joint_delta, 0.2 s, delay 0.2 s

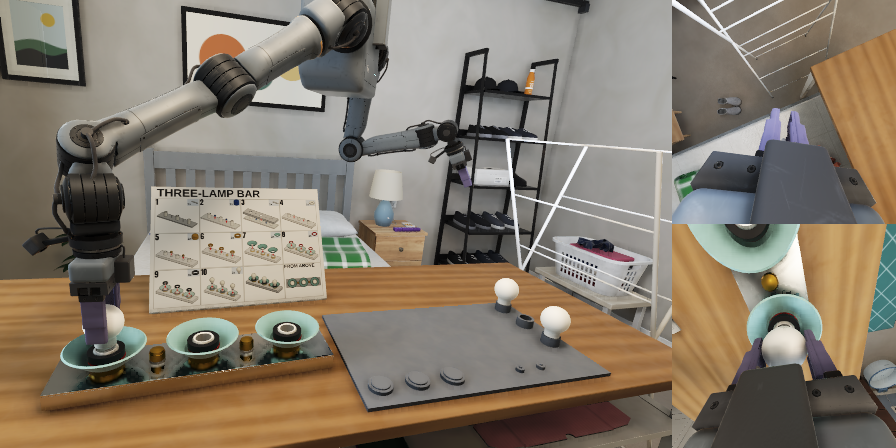R joints -40 38 88 24 -60 -41 -67, -179 -749 107, 0 0 -100, 47 -88 0, 56. L joints -14 10 1 124 -5 -82 4, 438 301 271, 48 13 -87, -4 -98 -17, 14. Torso joints 778. Base. Camera 292 -1194 446, -22 94 -26, 97 24 8

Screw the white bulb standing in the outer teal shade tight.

R514489540513511456665496 B500500500
